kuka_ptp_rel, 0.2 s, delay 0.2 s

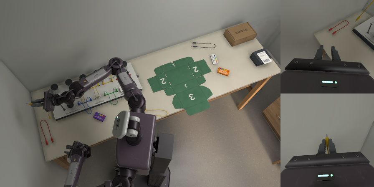R joints 88 58 -80 112 -19 -37 -82, 678 -144 1328, 96 26 -14, 26 -96 0, 11. L joints 83 28 -109 113 -49 -62 -30, 514 23 1003, 76 -11 -64, -14 -99 0, 27. Torso joints 838. Base. Camera -32 342 2612, 7 -45 -89, -99 -15 0

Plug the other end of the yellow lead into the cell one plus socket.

R: GRIP(0.0)
L: PTP_REL {A1 -0.02, A2 0.15, A3 0.16, A4 0.23, A5 -0.28, A6 -0.06, A7 0.14}
